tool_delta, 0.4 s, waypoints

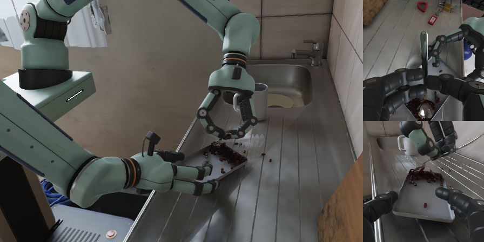R -17 434 580, 68 43 59, 65 0 -76, 86, tips 0 -60 177, 15 31 176, -15 65 178. L 63 381 612, -24 78 -58, -97 -25 6, 0, tips 0 12 159, 15 -8 161, -15 -7 160. Camera 469, -5 47 88, 99 11 0

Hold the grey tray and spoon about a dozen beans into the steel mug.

R500500500500500501485t500524498i500500500m500464498 L502498512508488496501t500497499i500502499m500501499
